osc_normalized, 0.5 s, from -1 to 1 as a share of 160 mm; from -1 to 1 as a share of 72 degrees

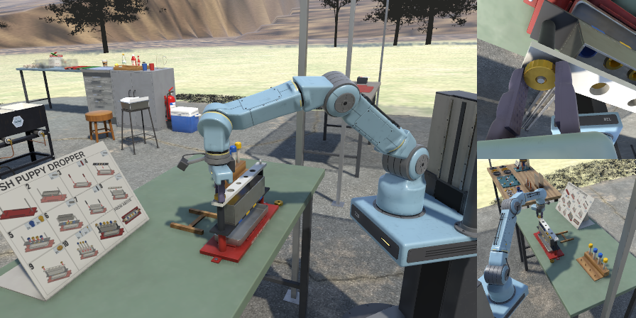R 691 113 184, 1 1 -100, 8 -100 -1, 27. Camera 799 1012 596, -17 -93 -33, -98 19 -2

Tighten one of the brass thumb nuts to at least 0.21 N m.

[0.011, -0.045, 0.019, 0.000, 0.000, 0.053, -0.20]
